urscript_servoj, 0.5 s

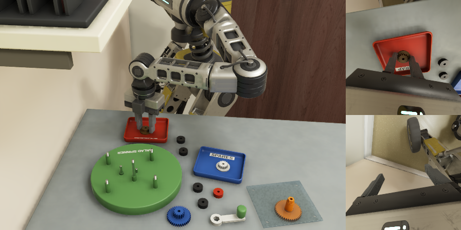R joints -42 9 -1 83 9 -41 0, 42 -271 459, 0 0 -100, 0 100 0, 110. L joints 47 77 -56 126 -103 89 84, 329 310 860, 0 0 -100, -60 80 0, 33. Torso joints 378. Base. Camera 660 1136 1532, -37 -73 -58, -89 45 0
servoj([-0.7283, 0.1611, -0.0245, 1.4411, 0.1618, -0.7108, 0.0038]) # right
rq_move(0) # right
servoj([0.8157, 1.3355, -0.9831, 2.2069, -1.7895, 1.5452, 1.4726]) # left
rq_move(179) # left
set_torso([0.378])
set_base([0.000, 0.000, 0.0000])

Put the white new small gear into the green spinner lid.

servoj([0.9611, 1.3780, -0.8535, 2.2375, -1.5854, 1.7302, 1.4664]) # left
